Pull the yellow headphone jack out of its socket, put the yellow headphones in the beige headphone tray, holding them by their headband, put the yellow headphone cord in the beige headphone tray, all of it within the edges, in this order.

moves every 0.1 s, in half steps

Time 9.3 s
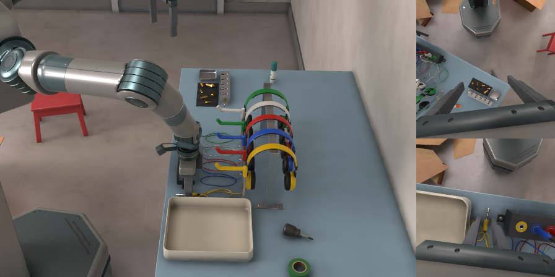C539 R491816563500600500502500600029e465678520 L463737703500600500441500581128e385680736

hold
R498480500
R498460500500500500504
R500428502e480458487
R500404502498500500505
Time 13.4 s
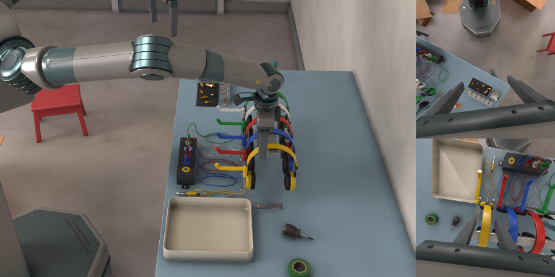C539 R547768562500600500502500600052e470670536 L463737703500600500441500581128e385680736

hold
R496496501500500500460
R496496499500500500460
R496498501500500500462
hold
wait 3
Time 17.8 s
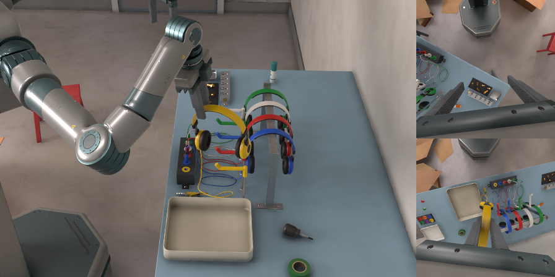C539 R503720546518598512538481591024e443704489 L463737703500600500441500581128e385680736

R490498490501504496500
R490498491502506498500
R489498494502506498500
R491498493502504498500
R490498491501504496500
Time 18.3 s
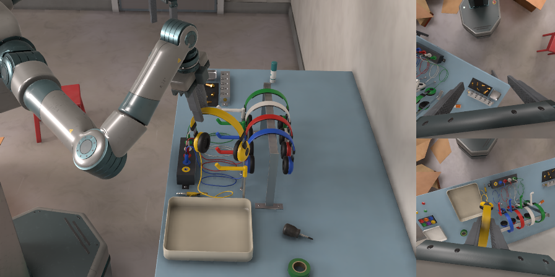C539 R502720544520597512541480589024e441707488 L463737703500600500441500581128e385680736

R488500490503506495500e488518492
R482506479505512493500e477532484
R478512465509520490500e466546479
R474518456510524488500e455556475
R471522448512530488500e447564475
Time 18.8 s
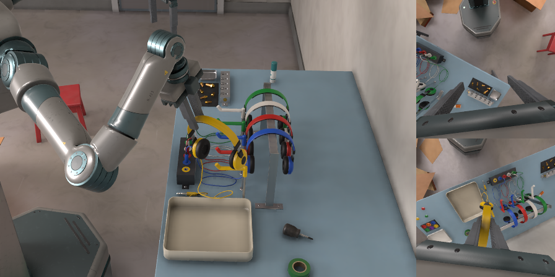C539 R498723538528595515550473582024e436715485 L463736703500600500441500581128e385680736

R465532439516536485500e428578470
R466542433517544481500e409582465
R473552436519546479500e395582465
R483562446519548481500e389566466
R496570464521548480500e397562477
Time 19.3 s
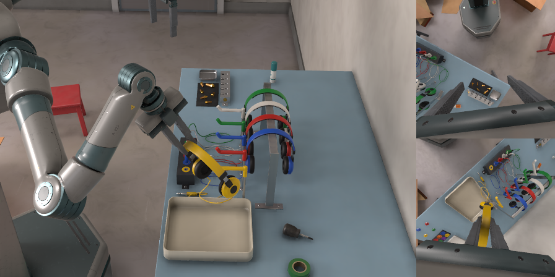C539 R493735525546588515569455557024e416733478 L463736703500600500441500581128e385680736

R509584482519548481500e411564489
R525594502519548481500e431570502
R535604516519548481500e445574511
R543608525521546478500e462584529
R543608527521544478500e474586539
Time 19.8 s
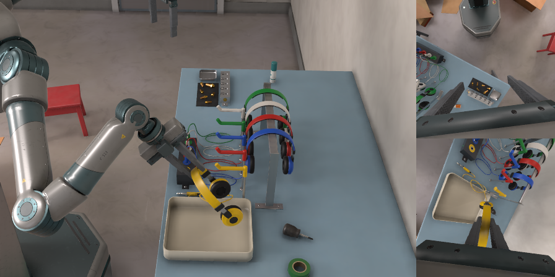C539 R500757525563578506575438522024e400748478 L463737703500600500441500581128e385680736

R539600528519542481500
R533584525516536485500
R524560520512526488500
R515536514507516491500
hold
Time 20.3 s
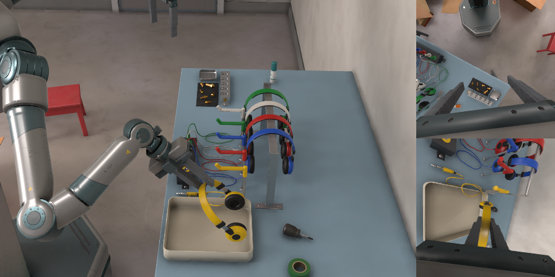C539 R507773529570571498571430499024e397762486 L463737703500600500441500581128e385680736

R499502504502502498500
hold
R498496500500500498500
hold
hold
hold
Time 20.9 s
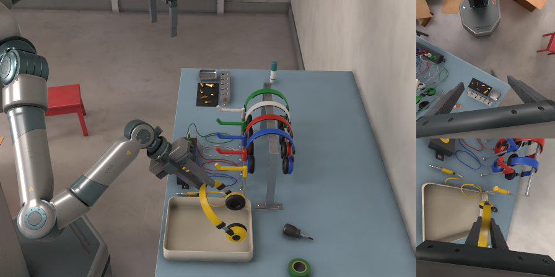C539 R507774529570571498571430498024e397763486 L463737703500600500441500581128e385680736

R496508501499500496500
R496522501
R496536499499500496500
R496540501e479516506
R496540501
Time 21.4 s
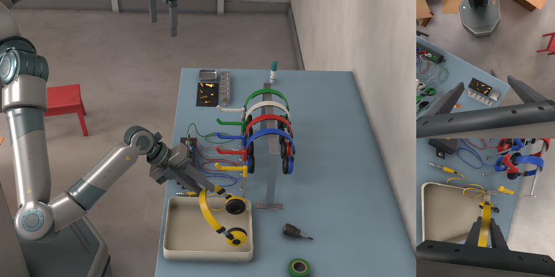C539 R507778529571570498570429498024e394766488 L463737703500600500441500581128e385680736

R496540501
R496532501
R496524501
R496512501
R498504500500500500510
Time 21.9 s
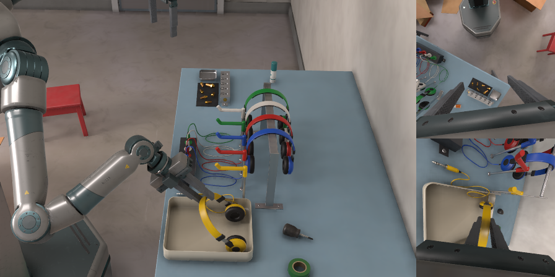C539 R507787529571570498570429498024e390769489 L463737703500600500441500581128e385680736

hold
hold
hold
R494498499500500500519
R484500501
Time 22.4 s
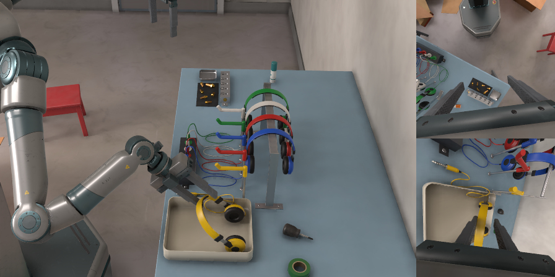C539 R507787529571570498570429498053e391769489 L463737703500600500441500581128e386680736

R470504501
R464516500
R462528500e458512505
R465538500
R470540501500500500503
